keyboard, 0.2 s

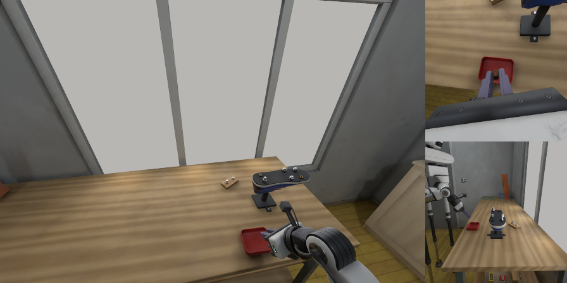R 189 523 279, -26 80 55, 90 -1 44, 15. Base. Camera 627, 0 49 87, 100 0 0

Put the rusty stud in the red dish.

> f7 s3 e1 j1 x15
